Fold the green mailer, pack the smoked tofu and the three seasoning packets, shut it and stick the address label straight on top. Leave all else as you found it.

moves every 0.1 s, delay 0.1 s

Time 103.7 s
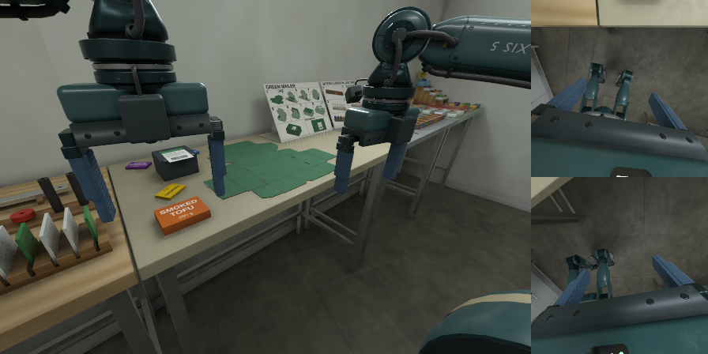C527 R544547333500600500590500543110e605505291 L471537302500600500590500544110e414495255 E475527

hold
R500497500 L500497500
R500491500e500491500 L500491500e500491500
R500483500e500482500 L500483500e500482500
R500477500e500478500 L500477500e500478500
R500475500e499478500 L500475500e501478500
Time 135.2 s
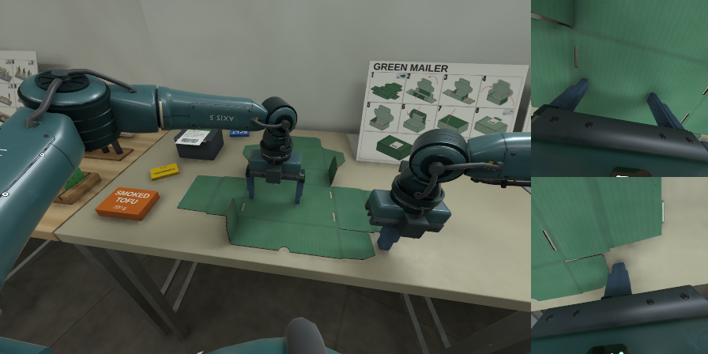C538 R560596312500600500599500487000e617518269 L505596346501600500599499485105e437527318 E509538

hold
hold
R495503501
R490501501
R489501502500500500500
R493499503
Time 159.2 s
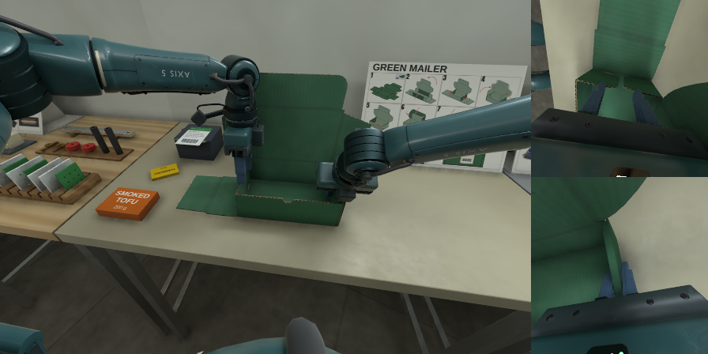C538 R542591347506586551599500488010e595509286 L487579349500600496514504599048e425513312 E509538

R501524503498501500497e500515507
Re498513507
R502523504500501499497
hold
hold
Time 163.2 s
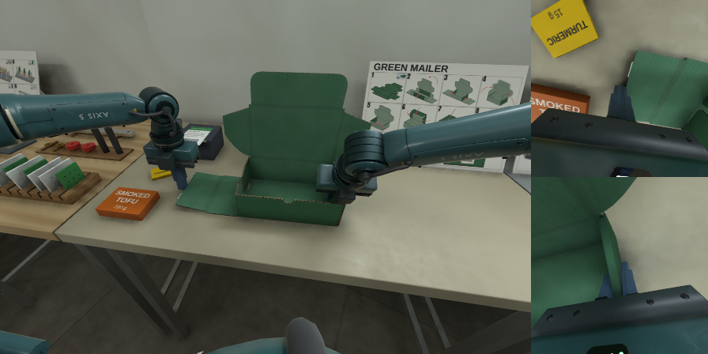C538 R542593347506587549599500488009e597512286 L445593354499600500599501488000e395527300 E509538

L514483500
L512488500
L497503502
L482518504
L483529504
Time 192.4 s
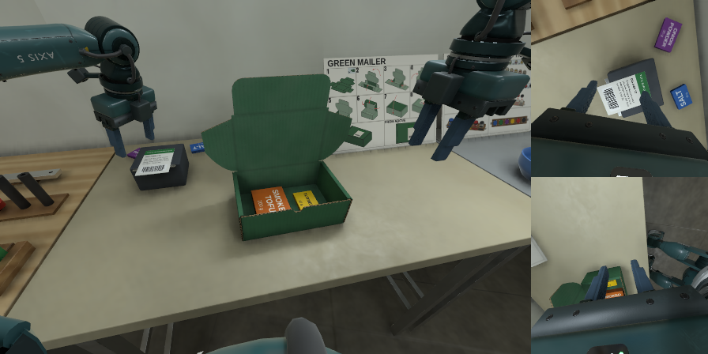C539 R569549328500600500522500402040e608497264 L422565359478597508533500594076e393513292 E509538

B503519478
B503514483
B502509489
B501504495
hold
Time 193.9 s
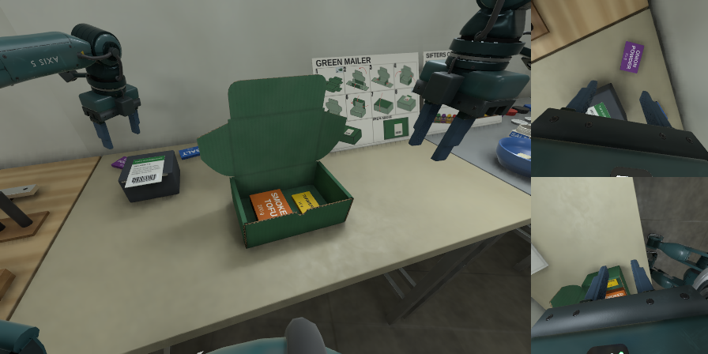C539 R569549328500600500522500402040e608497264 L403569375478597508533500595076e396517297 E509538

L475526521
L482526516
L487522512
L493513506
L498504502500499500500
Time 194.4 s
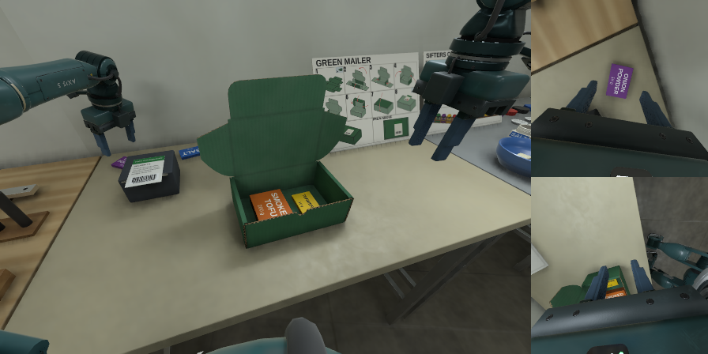C539 R569549328500600500522500402040e608497264 L392581384477597508533500595076e402526305 E509538

L500500500
hold
L500502500
L499510501
L498519501
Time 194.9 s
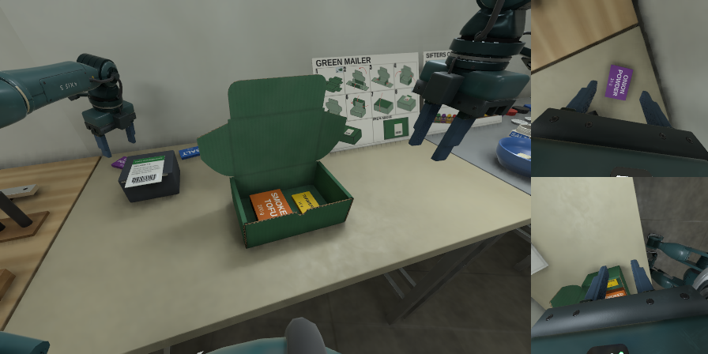C539 R569549328500600500522500402040e608497264 L391582385477597507532500595076e403526305 E509538

L498523501
L498523501501500500500
L499521501
L499517500
L500509500
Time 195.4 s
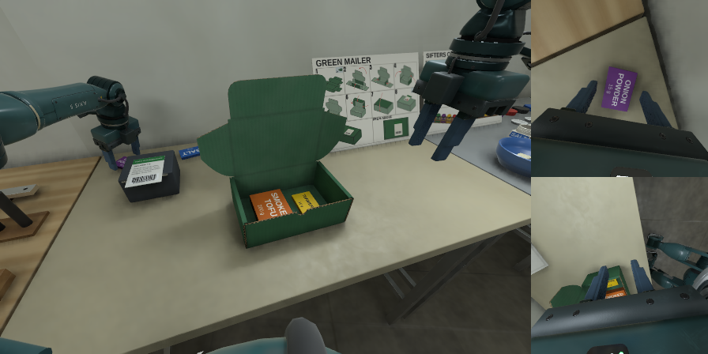C539 R569549328500600500522500402040e608497264 L390594385477597508532500595076e402531306 E509538

hold
L500500500
L500500500500500500467
hold
hold
hold
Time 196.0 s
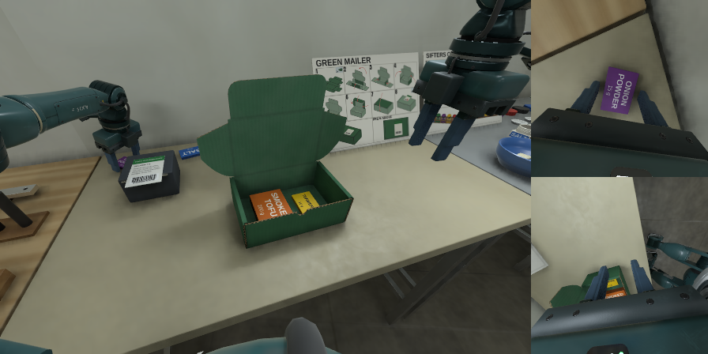C539 R569549328500600500522500402040e608497264 L390596385477597508532500595063e402532306 E509538

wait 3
L500500500500500500492
hold
hold
L500500500500500500504
hold
hold
L500487500
L500474499
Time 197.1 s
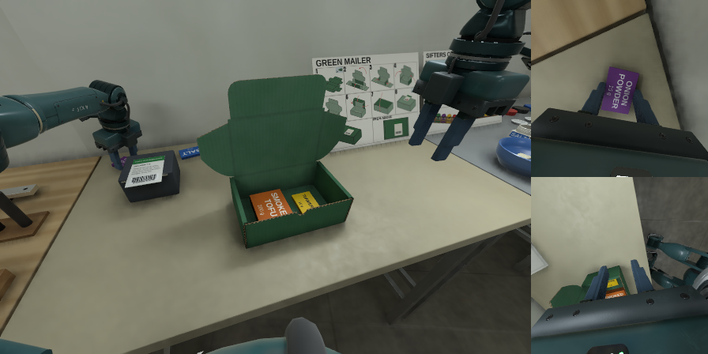C539 R569549328500600500522500402040e608497264 L390596385477597508532500595048e402532306 E509538

L501463497e500481497
L504458494499501500500e500477495
L511454488499503500500
L518456480500505500500
L526468470500507500500
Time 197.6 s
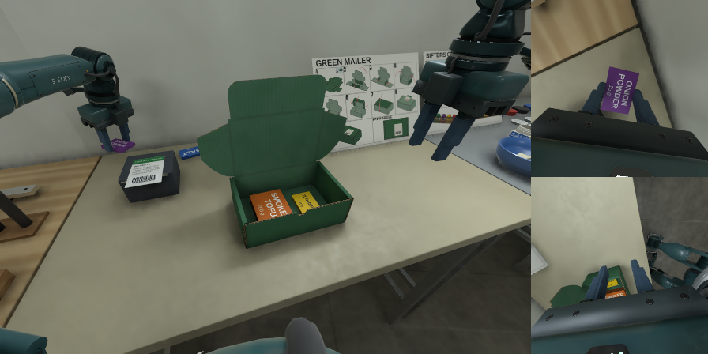C539 R569550328500600500522500402040e608497264 L393576382477597508534500594048e401522303 E509538

L532483462499508500500
L535493458499509500500
L537498456499510500500
L539500456499510500500
L540500456499509499500e488499484
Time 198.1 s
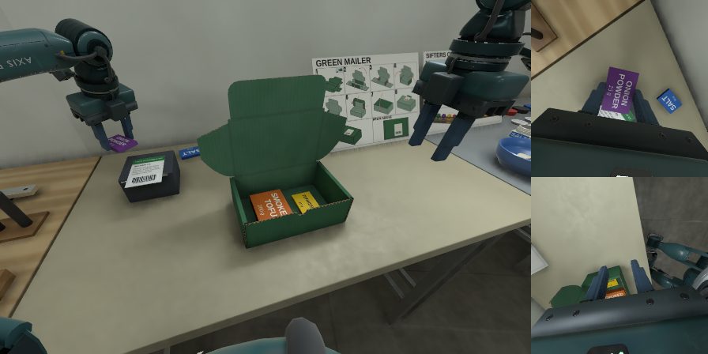C539 R569550328500600500522500402040e608497264 L410566362478597512549500587048e388517289 E509538

L540500457499509499500e493496488
L541500458499510500500
L543501460499510500500
L546502462499511499500
L549502465499512499500
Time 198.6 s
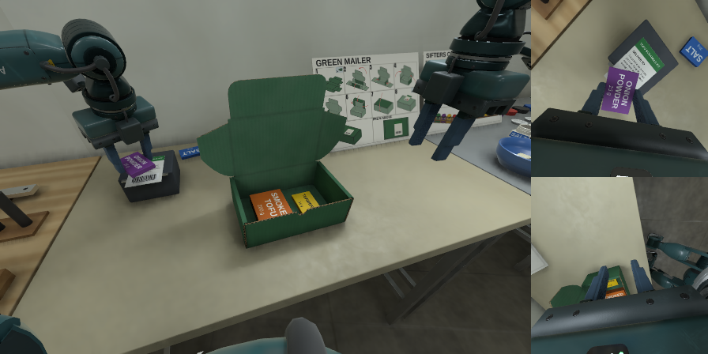C539 R569549328500600500522500402040e608497264 L433565339481597516564500577048e385515284 E509538

L551503469499513500500e520483514
L554504474499514500500e527479518
L556504479500515499500e534481522
L559504487500515499500e541484526
L560504497499514499500e548487527
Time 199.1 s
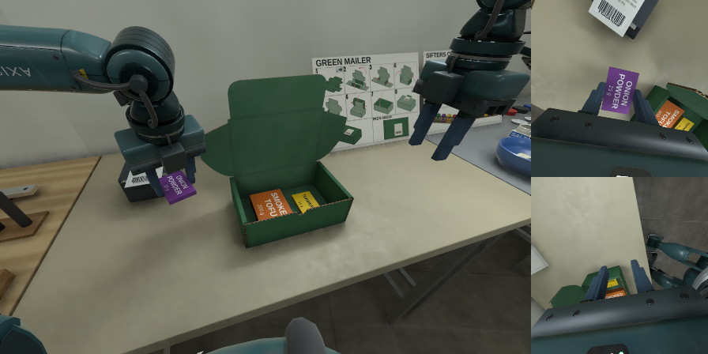C539 R569549329500600500522500402040e608497264 L461567323485597520581500558048e397506292 E509538

L560504507499512499500e551491526
L559504515499512499500e552496524
L557504521500512499500
L554506522500511499500
L540518517500508499500
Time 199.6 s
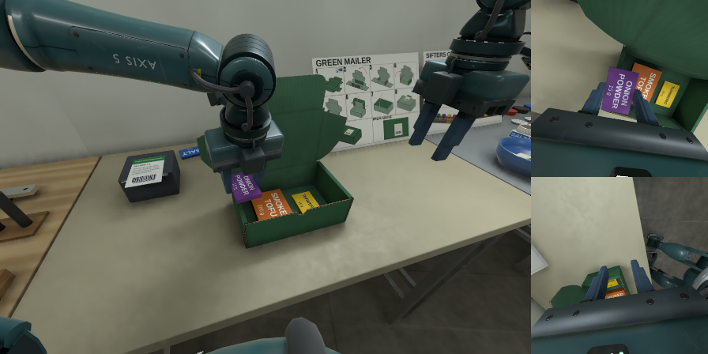C539 R569549328500600500522500402040e608497264 L492568328490597522593501538048e424502305 E509538

L524532510500505499500
L511537505
L504535502
L502528501
L500520500500500500514e504506503
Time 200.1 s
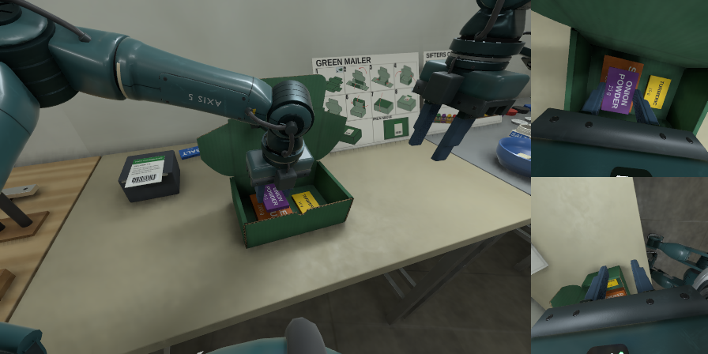C539 R569549328500600500522500402040e608497264 L504583333493597523595500530048e436510312 E509538

L500511500
hold
hold
hold
hold
L499487499
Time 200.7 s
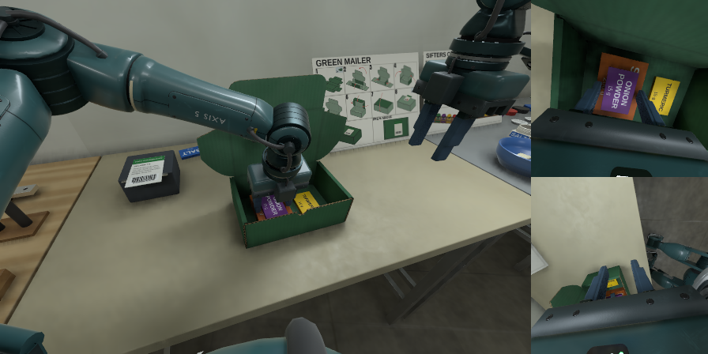C539 R569549328500600500522500402040e608497264 L504589333493597523595500530062e437512313 E509538

L498473499
L498461499
L494457497500499500539
L477467488
L459481480500498500500e458488483
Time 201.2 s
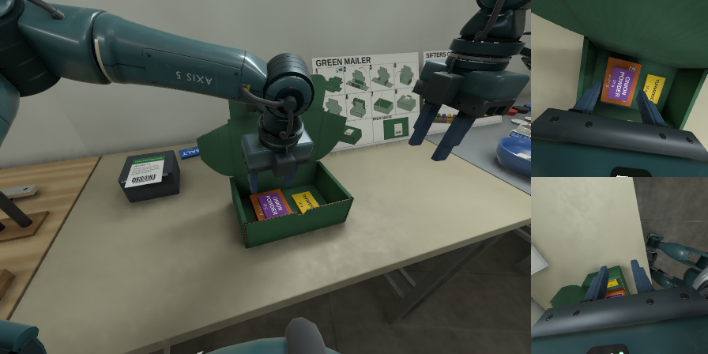C539 R569549328500600500522500402040e608497264 L501572332493597523595500531068e433506309 E509538

L449491477500497500500e450493480
L446496477500496500500e447500478
L444498483500496500500e446507475
L442498490500496501500e446513472
L441498500500496501500e449519470
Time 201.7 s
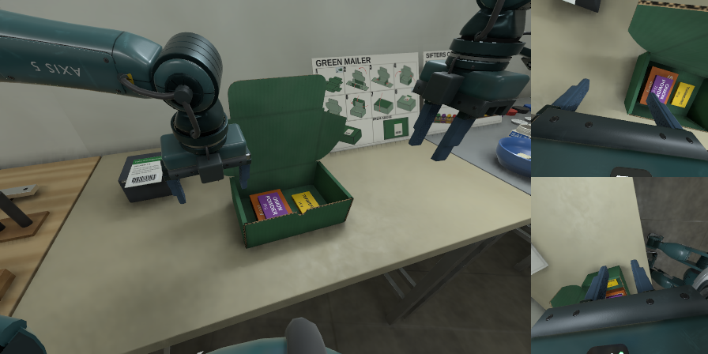C539 R569549329500600500522500402040e608497264 L476567322492597523594499535101e407504298 E509538

L442499510500497501500e454523470
L445500521500497501500e463524474
L450499530500496501500e474521480
L458500540500496501500e486515490
L466501548501497501500e497508500
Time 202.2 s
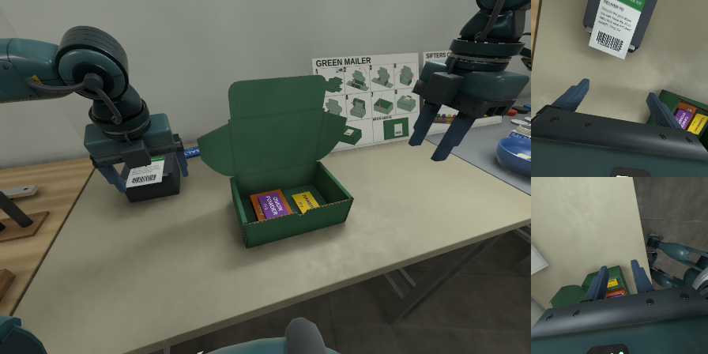C539 R569549328500600500522500402040e608497264 L444566331490597523591499542101e384516283 E509538

L476501554501498501500e508500511
L485501557501499501500
L492502559501499501500
L497502561502499501500
L499502561502499501500
